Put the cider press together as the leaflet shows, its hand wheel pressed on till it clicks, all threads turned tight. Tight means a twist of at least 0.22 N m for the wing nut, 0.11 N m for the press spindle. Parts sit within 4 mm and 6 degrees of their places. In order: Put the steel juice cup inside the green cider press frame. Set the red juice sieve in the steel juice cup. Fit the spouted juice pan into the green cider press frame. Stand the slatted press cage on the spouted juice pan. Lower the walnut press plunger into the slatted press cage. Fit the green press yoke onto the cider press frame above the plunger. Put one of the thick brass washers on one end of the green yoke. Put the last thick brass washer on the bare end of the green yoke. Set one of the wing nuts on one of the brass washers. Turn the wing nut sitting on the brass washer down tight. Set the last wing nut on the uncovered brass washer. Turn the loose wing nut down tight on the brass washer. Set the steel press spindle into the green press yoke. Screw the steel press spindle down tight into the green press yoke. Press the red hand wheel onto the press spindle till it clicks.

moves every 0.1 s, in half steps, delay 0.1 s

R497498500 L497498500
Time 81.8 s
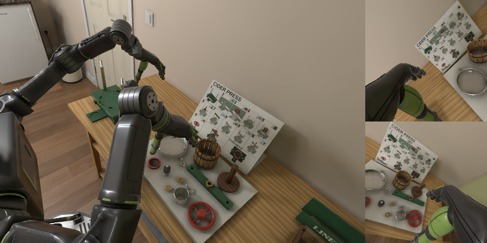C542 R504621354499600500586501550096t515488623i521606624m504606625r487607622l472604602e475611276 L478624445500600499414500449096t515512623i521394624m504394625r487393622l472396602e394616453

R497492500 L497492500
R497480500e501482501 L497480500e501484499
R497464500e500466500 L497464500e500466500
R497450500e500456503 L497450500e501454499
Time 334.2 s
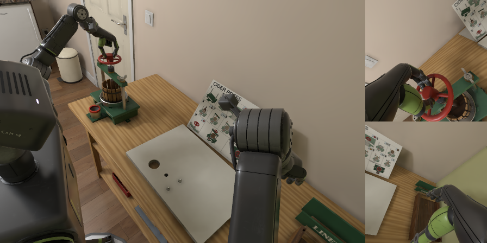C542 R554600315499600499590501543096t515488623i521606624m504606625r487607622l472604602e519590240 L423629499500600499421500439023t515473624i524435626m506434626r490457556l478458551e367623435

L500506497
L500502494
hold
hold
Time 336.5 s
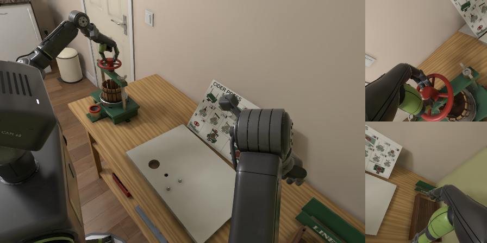C542 R554600315499600499590501543096t515488623i521606624m504606625r487607622l472604602e519590240 L423636499500600501421500439023t515473624i524435626m506434626r490457556l478458551e362623433

L499504496
L499502496
L499504496
hold
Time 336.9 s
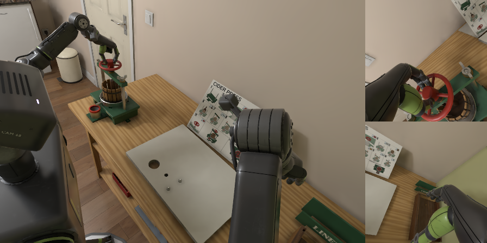C542 R554600315499600499590501543096t515488623i521606624m504606625r487607622l472604602e519590240 L423638499500600501421501439023t515473624i524435626m506434626r490457556l478458551e361624432

L500496497500500500500
hold
hold
hold
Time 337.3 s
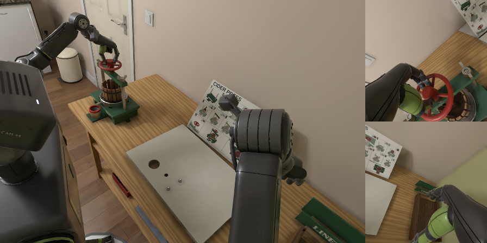C542 R554600315499600499590501543096t515488623i521606624m504606625r487607622l472604602e519590240 L423637499500600502421501439023t515473624i524435626m506434626r490457556l478458551e361624432

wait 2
Lt504469488i497518493m499516493
L499500496t505466486i497520492m499518492
L499504496t505465485
L497508497
L497512497
L500516497
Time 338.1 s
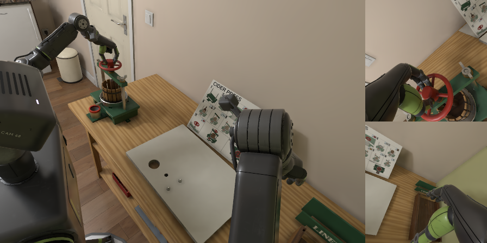C542 R554600315499600500590501543096t515488623i521606624m504606625r487607622l472604602e519590240 L423638499501600502421502439022t515472624i524435625m505435625r490457556l478458551e361624432

L500520497
L499522499
L499526499t505465485i497519494m500518492
L499530499
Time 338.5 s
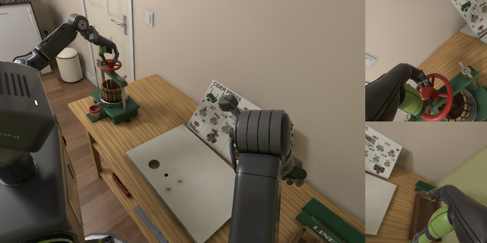C542 R554600315499600500590501543096t515488623i521606624m504606625r487607622l472604602e519590240 L423638498501600503421503439022t515472624i524435625m505435625r490457556l478458551e360624431

L500532497
L501498501499500501500
L501498501
hold
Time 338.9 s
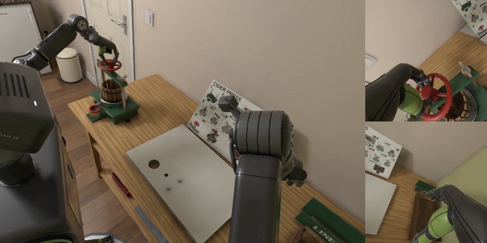C542 R553600314500600500590501543096t515488623i521606624m504606625r487607622l472604602e519590240 L423638498501600502421502439022t514471623i525435626m505433625r490457556l478458551e361623431

hold
hold
hold
L500500497498500504500t504466486i496517494m500517493
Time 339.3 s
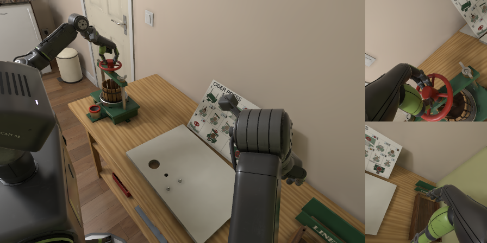C542 R554600315499600499590501543096t515488623i521606624m504606625r487607622l472604602e519590240 L423638499501600502421502439022t515472624i525435626m506434625r490457556l478458551e361623431

Lt504468487i496516494m500516493
L500496497t503470488i497516494m500515493
L500494497500500500500t503471489i497515495m500514494
L500492497
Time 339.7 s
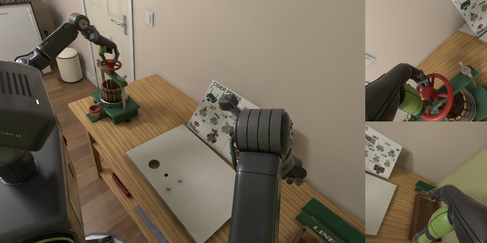C542 R554600315499600499590501543096t515488623i521606624m504606625r487607622l472604602e519590240 L423638499499600501421500439023t514472624i524435626m506434625r490457556l478458551e361623432

L500490497t503472490i497514495
Lm500514495
hold
hold
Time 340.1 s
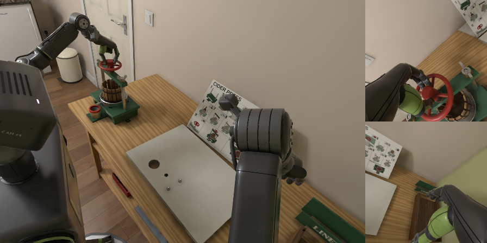C542 R554600315499600499590501543096t515488623i521606624m504606625r487607622l472604602e519590240 L423638499499600501421500439023t514473624i524435626m506434625r490457556l478458551e362623432

L499496496m500513495
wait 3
Lt501482495i499508498m500508497
Lt500497500i500501500m500502500
Lt500502500i500498500m500498500
Lt500503500i500496500m500496500
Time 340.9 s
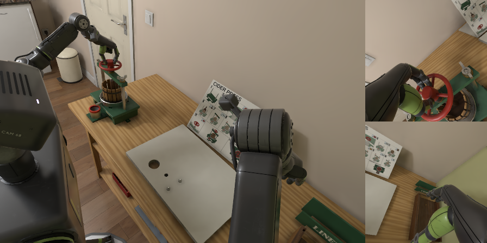C542 R554600315499600499590501543096t515488623i521606624m504606625r487607622l472604602e519590240 L423638499500600501421501439024t514473624i525435626m506434626r490457556l478458551e361623432

Lt500507499i499493499m500493499r500501501l500501501
Lt501507500i499492500m500492500r500500503l500500503
Lt501505500i499495500m500496500r500501504l500501503
Lt501501500r500503505l501503504
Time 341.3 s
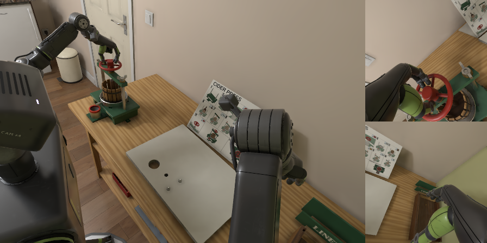C542 R554600315499600499590501543096t515488623i521606624m504606625r487607622l472604602e519590240 L423638498500600501421501439035t514478624i524429625m506428625r490457557l478459552e361623432

L499488499r500502506l501502505
L496462498499500501500l500500503
L482442497496500501500t500505501i500496500m501496500r500500502l500499503
L451444496r500500502l501500502
